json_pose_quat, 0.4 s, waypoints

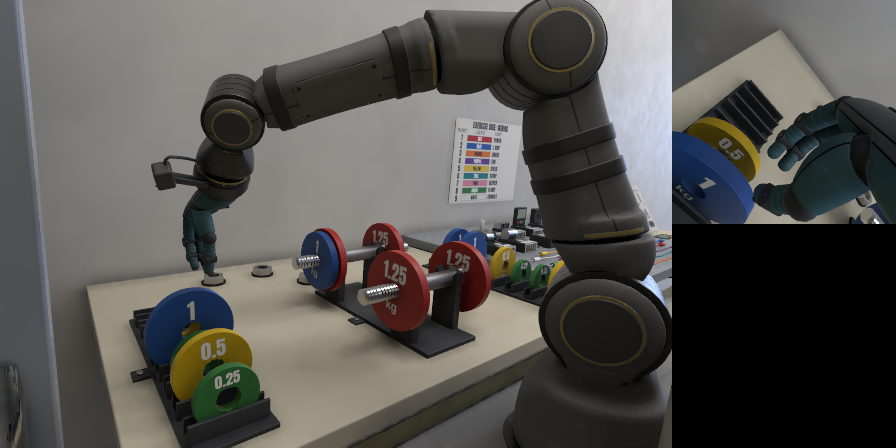R 426 290 148, -4 -4 -100, 100 3 -4, 21, tips 12 23 104, 20 57 105, 5 56 106. Base. Camera -88 439 301, 80 -57 -18, -57 -82 4
{"arm": {"position": [0.426, 0.290, 0.148], "rotation": [0.002, 0.697, 0.716, -0.028], "gripper": 0.021, "thumb": [0.012, 0.023, 0.104], "index": [0.020, 0.057, 0.105], "middle": [0.005, 0.056, 0.106]}, "base": [0.000, 0.000, 0.000]}

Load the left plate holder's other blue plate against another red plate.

{"arm": {"position": [0.414, 0.313, 0.144], "rotation": [0.000, 0.704, 0.710, 0.000], "thumb": [0.012, 0.022, 0.104]}}
